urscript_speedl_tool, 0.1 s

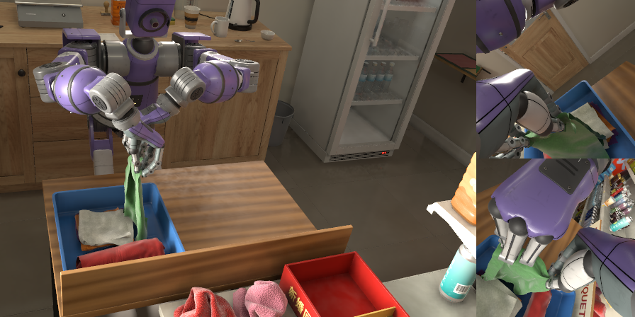R -132 690 1028, -7 99 -12, 92 11 38, 0, tips 15 36 126, 22 51 126, 4 51 127, -13 47 121. L -162 691 1108, -6 99 -14, 92 11 38, 0, tips 13 -36 125, 20 -49 125, 4 -50 126, -12 -47 122. Base. Camera 927, 8 52 85, 99 -16 0

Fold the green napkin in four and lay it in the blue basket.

speedl(in_tool([0.000, -0.055, 0.019, 0.08, -0.01, -0.01]), a=5) # right
rq_move(255) # right
set_thumb([0.000, 0.000, 0.000]) # right
set_index([0.000, 0.000, 0.000]) # right
set_middle([0.000, 0.000, 0.000]) # right
set_ring([0.000, 0.000, 0.000]) # right
speedl(in_tool([-0.001, -0.055, 0.017, 0.07, 0.02, -0.05]), a=5) # left
rq_move(255) # left
set_thumb([0.000, 0.000, 0.000]) # left
set_index([0.000, 0.000, 0.000]) # left
set_middle([0.000, 0.000, 0.000]) # left
set_ring([0.000, 0.000, 0.000]) # left
set_base([0.000, 0.000, 0.00])
